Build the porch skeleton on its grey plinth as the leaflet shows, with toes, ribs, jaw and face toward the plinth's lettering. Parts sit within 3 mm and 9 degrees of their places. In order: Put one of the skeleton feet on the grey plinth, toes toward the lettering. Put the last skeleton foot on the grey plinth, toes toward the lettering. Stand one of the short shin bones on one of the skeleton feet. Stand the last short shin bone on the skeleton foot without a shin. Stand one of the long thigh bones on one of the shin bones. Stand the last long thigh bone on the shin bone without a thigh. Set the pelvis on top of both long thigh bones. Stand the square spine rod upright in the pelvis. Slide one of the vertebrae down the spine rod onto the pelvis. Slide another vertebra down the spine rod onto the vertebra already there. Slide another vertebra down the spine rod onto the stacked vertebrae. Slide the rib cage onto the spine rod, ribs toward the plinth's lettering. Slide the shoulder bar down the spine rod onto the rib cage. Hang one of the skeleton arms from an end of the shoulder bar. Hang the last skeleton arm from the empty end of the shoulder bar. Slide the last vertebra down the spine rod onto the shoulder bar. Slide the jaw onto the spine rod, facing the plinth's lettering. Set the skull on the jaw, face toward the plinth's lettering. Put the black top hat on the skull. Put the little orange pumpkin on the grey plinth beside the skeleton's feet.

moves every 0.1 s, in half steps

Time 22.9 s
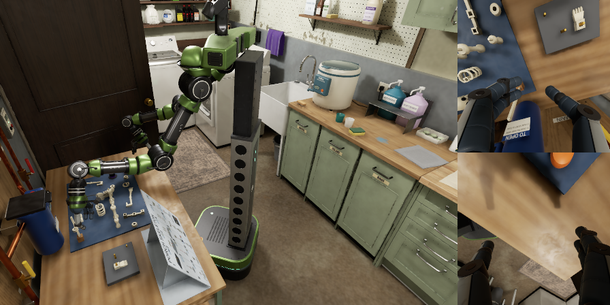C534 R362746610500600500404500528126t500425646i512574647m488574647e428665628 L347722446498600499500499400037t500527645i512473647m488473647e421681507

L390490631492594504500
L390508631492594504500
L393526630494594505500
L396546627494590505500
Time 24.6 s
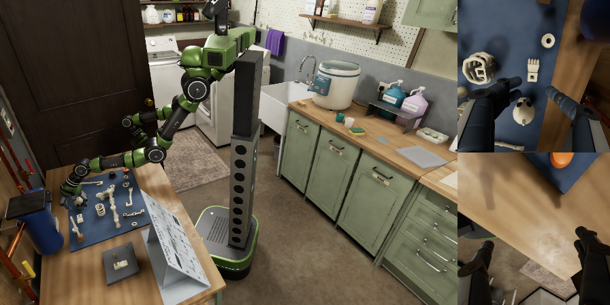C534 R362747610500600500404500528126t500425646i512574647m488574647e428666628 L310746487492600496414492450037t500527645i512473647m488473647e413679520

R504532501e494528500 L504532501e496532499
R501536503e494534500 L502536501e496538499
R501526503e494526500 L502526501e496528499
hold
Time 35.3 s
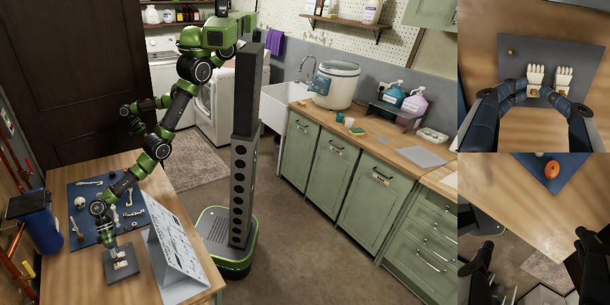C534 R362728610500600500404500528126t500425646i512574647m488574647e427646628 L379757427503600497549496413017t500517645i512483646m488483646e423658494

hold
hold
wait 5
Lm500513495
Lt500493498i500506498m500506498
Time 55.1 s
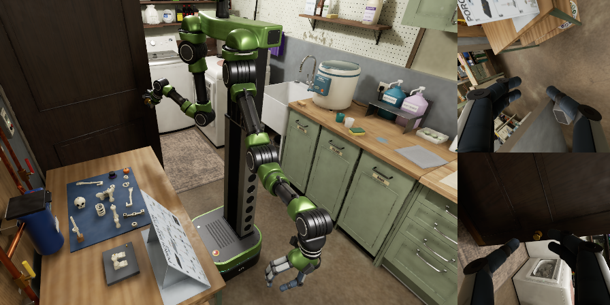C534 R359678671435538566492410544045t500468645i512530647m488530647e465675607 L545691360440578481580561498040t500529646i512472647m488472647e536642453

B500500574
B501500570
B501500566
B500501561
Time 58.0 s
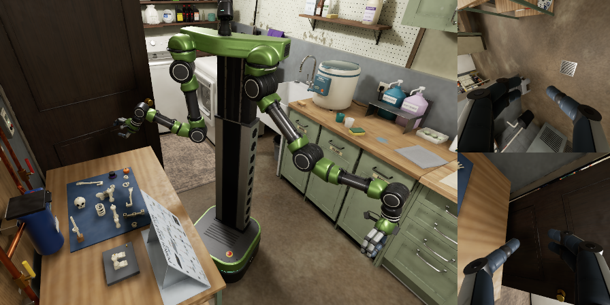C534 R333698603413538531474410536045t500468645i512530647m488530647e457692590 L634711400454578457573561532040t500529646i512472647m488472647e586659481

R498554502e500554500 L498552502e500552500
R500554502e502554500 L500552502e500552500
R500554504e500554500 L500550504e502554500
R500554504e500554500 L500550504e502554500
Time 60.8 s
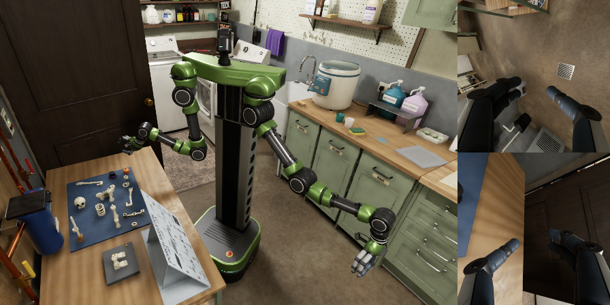C534 R333728603413538531474410536045t500468645i512530647m488530647e456725590 L634741400454578457573560532040t500529646i512472647m488472647e586692481

R504502490496502498500t500505500i500495500m500495500
R507502472492506496500
R517504438486510492500i500495500m500495500
R524504405480514488500
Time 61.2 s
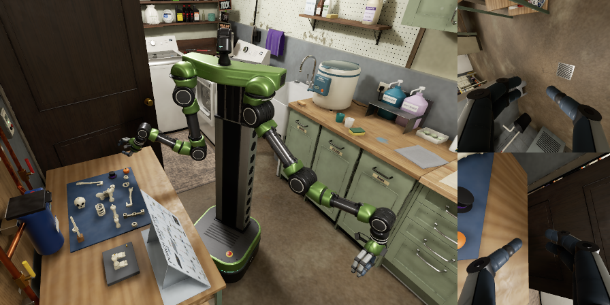C534 R335728596415542533473413542036t500473645i512526647m488526647e456725591 L634741400454578457573560532040t500529646i512472647m488472647e586692481

R531506377474520483500t500510497i500492498m500492498
R537508361468522481500t500503499i500497499m500497499
R539510351466524479500t500509498i500492498m500492498
R541510347466524479500t500497502i500502501m500502501
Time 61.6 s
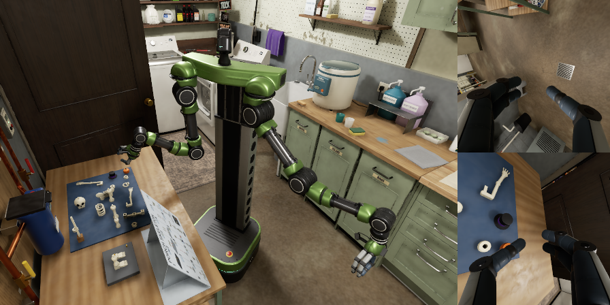C534 R341730573424556535472425559023t500480644i512520645m488520645e450726594 L634741400454578457573560532040t500529646i512472647m488472647e586692481

R541510345464524479500i500503501m500503501
R543508345464524479500
R543508345463524477500
R541508345463524477500t500499500
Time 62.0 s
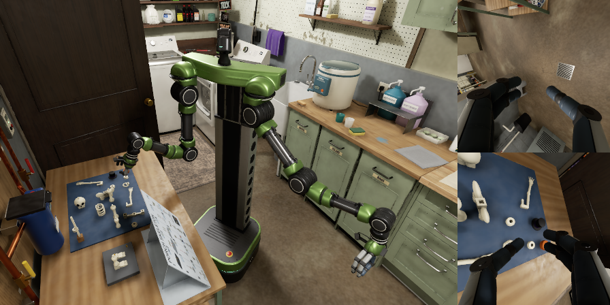C534 R348731547437570532474441577031t500476646i512524646m488524646e439727589 L634741400454578457573560532040t500529646i512472647m488472647e586692481

R541510345463524477500
R541510345464524479500
R541510345464524479500
R541508345464526479500
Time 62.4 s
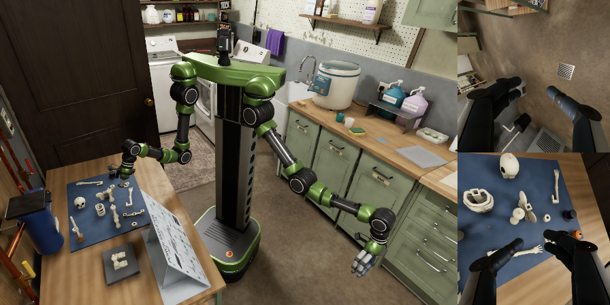C534 R355733521450583525480461590032t500475646i512524646m488524646e430725579 L634741400454578457573560532040t500529646i512472647m488472647e586692481

R541508345464524479500
R541508345464524479500
R541510345462524479500
R541510347462524479500
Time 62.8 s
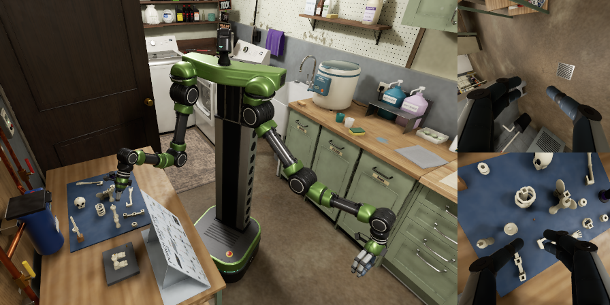C534 R363735495463592514490481598032t500475646i512524646m488524646e425723568 L634741400454578457573560532040t500529646i512472647m488472647e586692481

R535518359466524481500
R527526377470520483500
R516532410476514487500
R507530442484510490500
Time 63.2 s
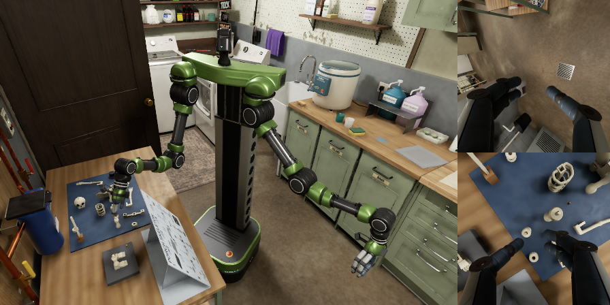C534 R368740475473596503500497600032t500475646i512524646m488524646e423720560 L634741400454578457573560532040t500529646i512472647m488472647e586692481

R501520470
R500510488494502498500
hold
hold
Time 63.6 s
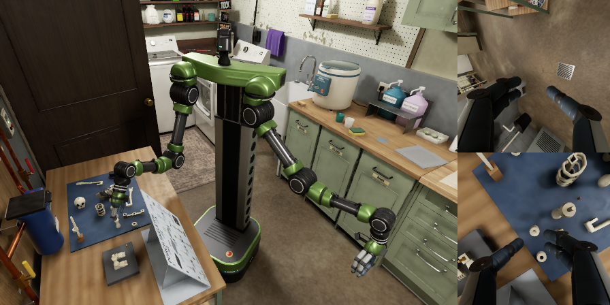C534 R368742472474597501502500600032t500475646i512524646m488524646e422719559 L634741401454578457573560532040t500529646i512472647m488472647e586692481

hold
R496504504
R494512504
R490524504
R488534502
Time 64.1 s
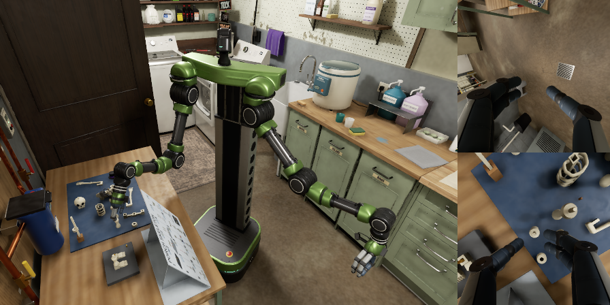C534 R367743472474597500501500600032t500475646i512524646m488524646e423720560 L634741400454578457573560532040t500529646i512472647m488472647e586692481

R486540502
R488542504t500504500i500496500m500496500
R490534504t500505500i500495500m500495500
R492526502t500505500
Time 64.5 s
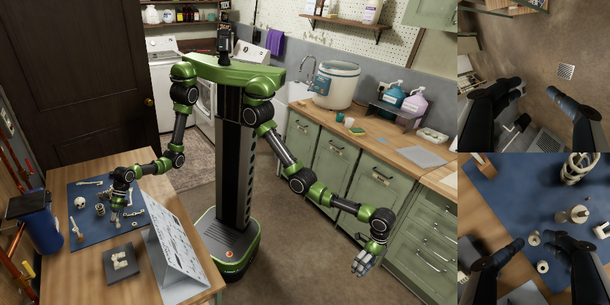C534 R365750473474597501501500600027t500478646i512521646m488521646e423720561 L634741400454578457573560532040t500529646i512472647m488472647e586692481

Rt500505500i500495500m500495500
R498506502t500505500i500495500m500495500
Rt500505500i500495500m500495500
Rt500505500i500495500m500495500
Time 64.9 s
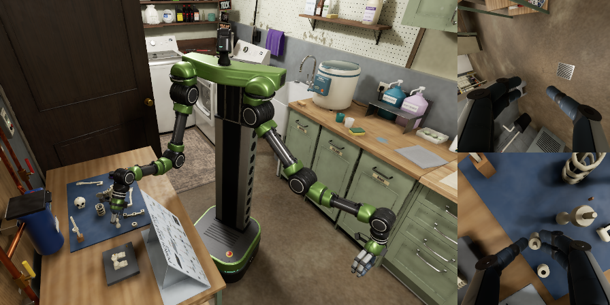C534 R365752472474597500501500600016t500483646i512516647m488516647e423720561 L634741400454578457573560532040t500529646i512472647m488472647e586692481

Rt500501500i500495500m500499500
Ri500498500
Rt500509496i500494497m500493497
Rt500518492i500489495m500487495
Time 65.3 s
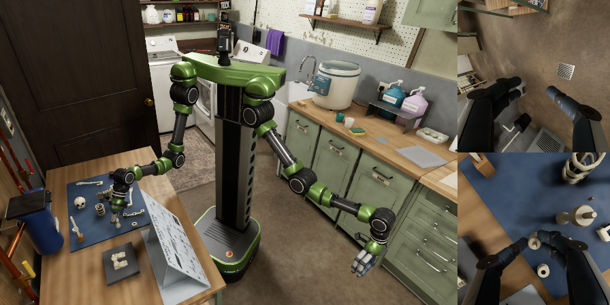C534 R365752473474597500501500600014t500484646i512514647m488516647e423720561 L634741400454578457573560532040t500529646i512472647m488472647e586692481

R498492502t500518492i500489495m500487495
R498484502m500487495
R498470502t500515494i500489496
R500462502
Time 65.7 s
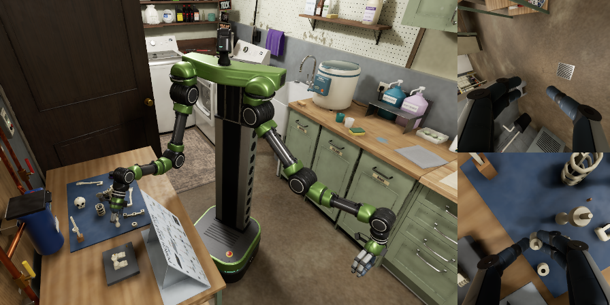C534 R364750472474597500501500600010t500487645i512513646m488515646e422720561 L634741400454578457573560532040t500529646i512472647m488472647e586692481

R500464502t500514494
R500470502
R500482504
hold
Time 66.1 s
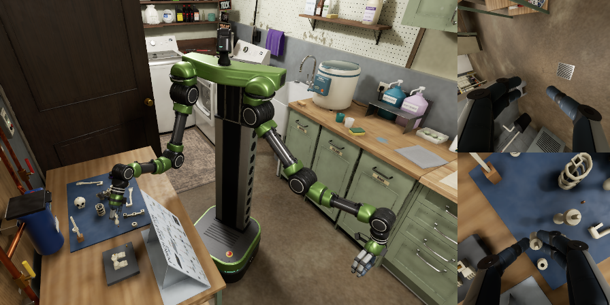C534 R365745472474597500501500600010t500487645i512513646m488515646e422719560 L634741400454578457573560532040t500529646i512472647m488472647e586692481

hold
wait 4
R500496502
hold
hold
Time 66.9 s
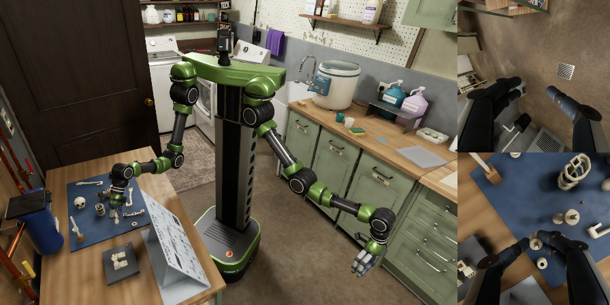C534 R365744473474597500501500600010t500487645i512513646m488515646e422719560 L634741400454578457573560532040t500529646i512472647m488472647e586692481

hold
R504490490500490500500
R507480474500478500500i500488495m500486495
R517464446502454500500
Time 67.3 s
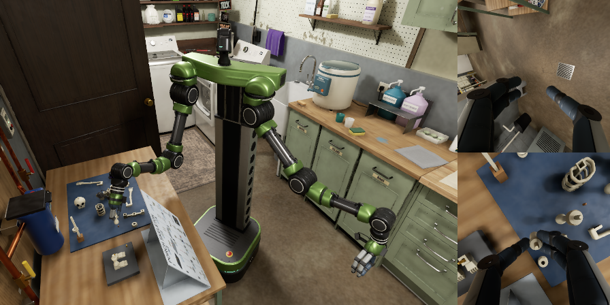C534 R365742470474597499494500600010t500487645i512513646m488515646e421719558 L634741401454578457573560532040t500529646i512472647m488472647e586692481

R526454417504430500500
R534452393506410500500
R537456379504396500500t500516493i500486494m500484494
R539468371504390500500t500518492i500485494m500483493
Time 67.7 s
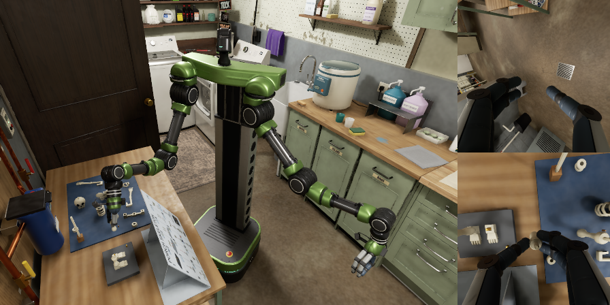C534 R371735452476597490446496584010t500487645i512513646m488515646e415711546 L634741400454578457573560532040t500529646i512472647m488472647e586692481

R541482371504390500500t500520490i500483492m500481492
R539500377504396498500
R536518389504406498500
R528528419502428498500
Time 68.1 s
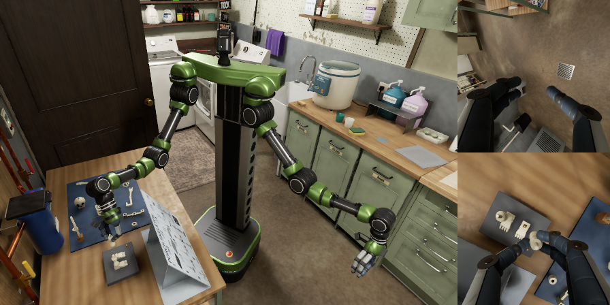C534 R377736431485597482409494540010t500487644i512513646m488515646e408695528 L634741400454578457573560532040t500529646i512472647m488472647e586692481

R519530450500452498500
R510520478
R504510494498490500500
R500502500t500517492i500486494m500483493
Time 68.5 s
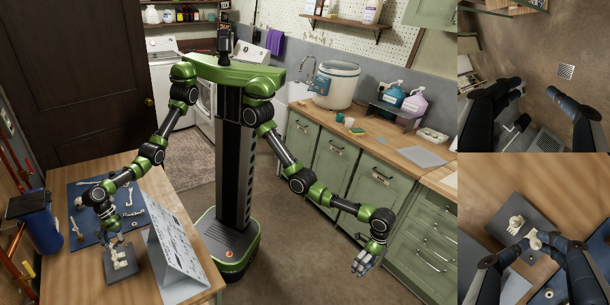C534 R379740426489597480404494526010t500487644i512513646m488515646e406685520 L634741400454578457573560532040t500529646i512472647m488472647e586692481

Rt500513495i500489496m500486495
hold
Rm500486494
R500500504
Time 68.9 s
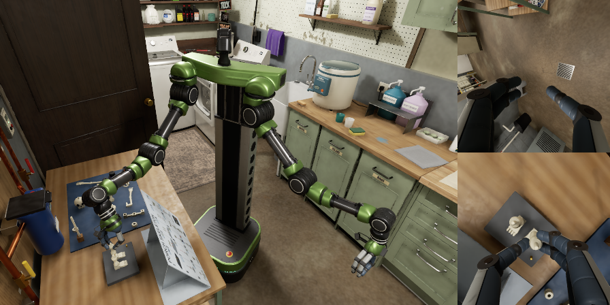C534 R379740426488597479404494526010t500486645i512513646m488515646e406685520 L634741400454578457573560532040t500529646i512472647m488472647e586692481

R498504504502500498500
R498506504504500498500
R496508502
R498508502
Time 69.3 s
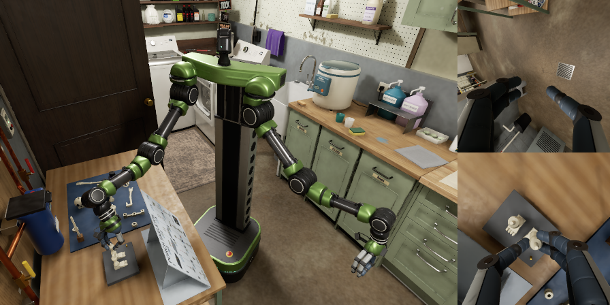C534 R379741426489598481404494526010t500486645i512513646m488515646e406684520 L634741400454578457573560532040t500529646i512472647m488472647e586692481

R500506502
R500506504
R500508504
R500510504
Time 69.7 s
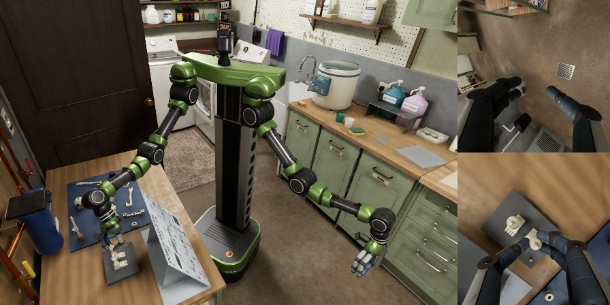C534 R379743426489598481404494526010t500486645i512513646m488515646e406683519 L634741400454578457573561532040t500529646i512472647m488472647e586692481

R500512502
R500512502
R500512504
R500510504
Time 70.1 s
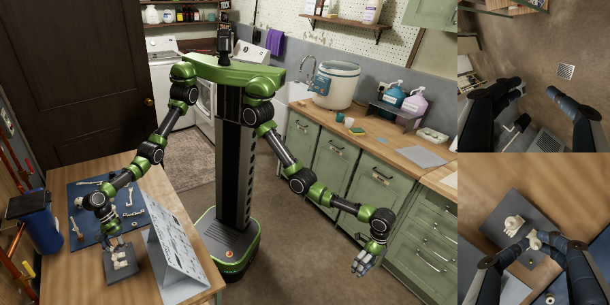C534 R379745426489598481404494526010t500486645i512513646m488515646e405683519 L634741400454578457573560532040t500529646i512472647m488472647e586692481

hold
Rt500515494i500488495m500485494
Rt500517492i500486494m500484493
Rt500519491i500484493m500482492
Rt500520490m500481491
Rt500515494i500487495m500485494
Rt500505498i500496498m500495498
Rt500499500i500501500m500501500
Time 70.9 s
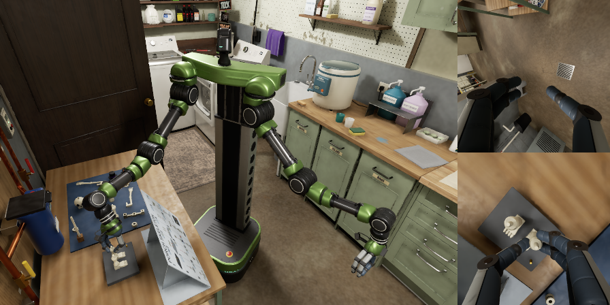C534 R379745426489598481404494526012t500486645i512514646m488515646e405683519 L634741400454578457573561532040t500529646i512472647m488472647e586692481

Rt500498500i500502500m500502500
Rt500497500i500503500m500503500
Rt500496500i500504500m500504500
Rt500490500i500510500m500509500
Rm500507500
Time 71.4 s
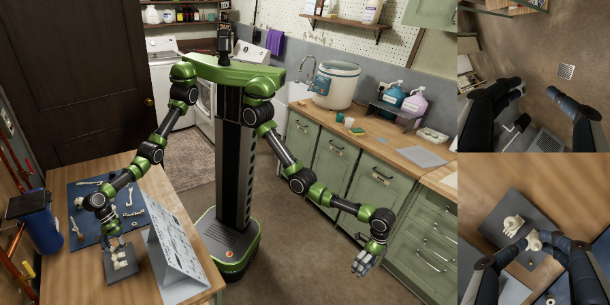C534 R379746426489598481404494526021t500481645i512518646m488520646e405683519 L634741400454578457573560532040t500529646i512472647m488472647e586692481

hold
R500498504m500501500
R500496504
R500486504
